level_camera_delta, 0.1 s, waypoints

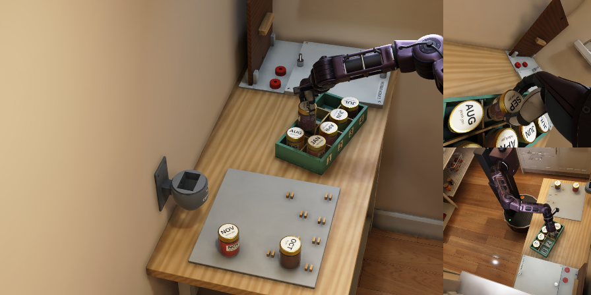R 186 1284 1623, 0 100 0, -23 0 97, 46, tips 13 10 104, 20 69 105, 5 69 105, -8 36 48, -18 35 43. Base. Camera 1417, -3 66 75, 100 4 0

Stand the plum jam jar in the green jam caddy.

R500520500500500500486t502519497i499490499m500491498r500499501l500500500 B500500500
